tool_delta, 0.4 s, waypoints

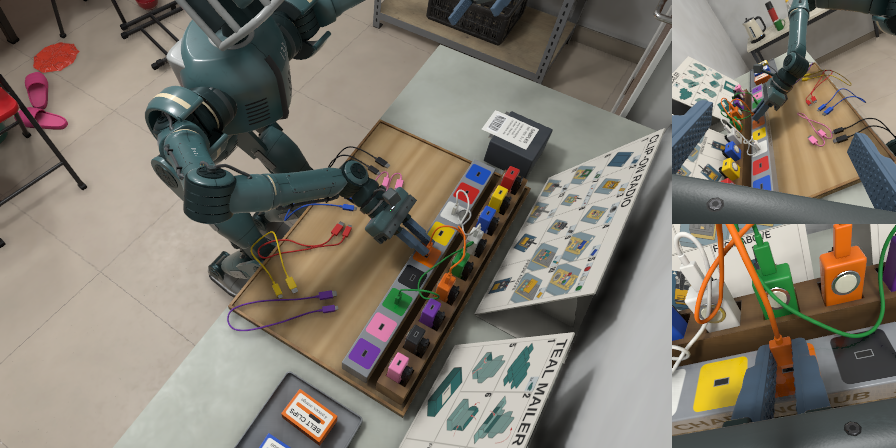R 186 1006 609, 75 45 -48, -54 0 -84, 15. L 301 777 1054, -58 19 -79, -56 61 56, 110. Base. Camera 1081, 0 84 55, 100 0 0

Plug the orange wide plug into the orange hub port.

R483500509500500500485 L500500500500500500500 B500500500
